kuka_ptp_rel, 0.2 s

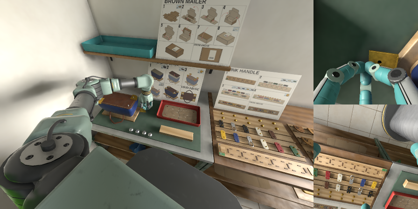R joints 112 72 -81 126 -120 141 95, 330 -348 1117, 0 0 -100, 0 100 0, 142, tips 0 -82 147, 71 41 147, -71 41 147. L joints 67 54 -79 91 106 -105 55, 499 371 827, -3 9 -100, -97 26 5, 0, tips 0 6 147, 5 -4 148, -7 -4 146. Torso joints 370. Base. Camera 95 40 1405, 59 35 -72, 50 -86 0

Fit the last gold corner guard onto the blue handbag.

L: PTP_REL {A1 0.00, A2 0.03, A3 0.00, A4 0.06, A5 0.00, A6 0.00, A7 0.03}
L: SET_thumb({thumb_x 0.0, thumb_y 4.0, thumb_z 2.1})
L: SET_index({index_x 4.9, index_y -3.0, index_z 3.9})
L: SET_middle({middle_x -3.6, middle_y -2.3, middle_z 2.7})
